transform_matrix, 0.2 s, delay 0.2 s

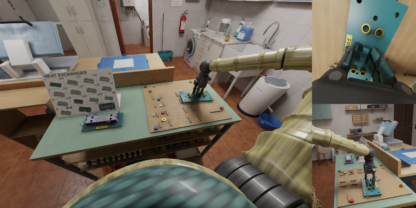R 630 -555 50, 0 0 -100, -97 24 0, 36. Base. Head -19 46. Camera 127 -28 597, 66 -23 -72, -33 -94 0
matrix: -0.240 -0.971 0.000 0.630 -0.971 0.240 0.003 -0.555 -0.003 0.000 -1.000 0.050; gripper: 0.036
base: 0.000 0.000 0.000
head: -0.337 0.796

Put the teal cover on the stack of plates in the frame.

matrix: -0.239 -0.971 0.000 0.630 -0.971 0.239 0.003 -0.555 -0.003 0.000 -1.000 0.050; gripper: 0.007
